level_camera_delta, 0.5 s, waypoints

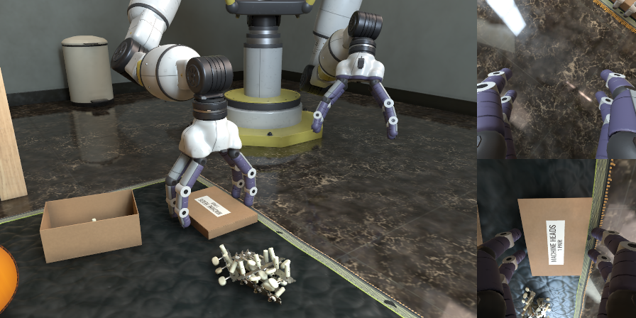R -69 468 905, 0 100 0, 82 0 57, 165, tips 29 -96 234, 29 95 235, -29 95 235, -29 -96 234. L 366 341 1183, -13 91 -40, -95 0 30, 202, tips 29 117 235, 29 -117 235, -29 -117 235, -29 117 235. Camera 505, 0 35 94, 100 0 0

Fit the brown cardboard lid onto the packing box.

R500505500499500500498t500503500i500498500m500498500r500502500 L500500500500500500500t500500500i500500500r500500500
